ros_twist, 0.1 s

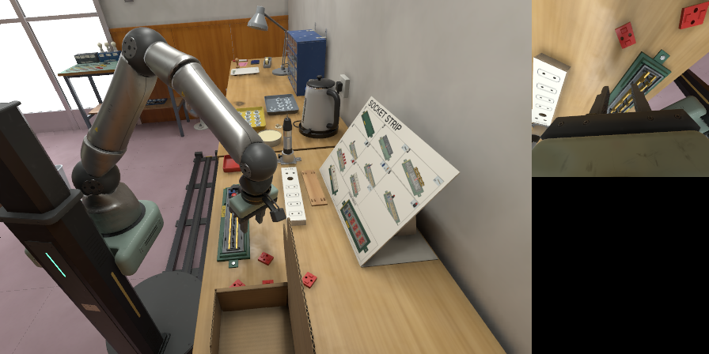R -17 -446 65, 17 18 -97, -74 67 0, 39. Base. Camera -508 -584 575, 80 15 -58, 14 -99 -6

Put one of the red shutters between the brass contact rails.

twist: {linear: {x: -0.178, y: -0.113, z: -0.006}, angular: {x: -0.63, y: 0.41, z: 0.83}}
gripper: {position: 0.039}
cmd_vel: {linear: {x: 0.000, y: 0.000}, angular: {z: 0.00}}
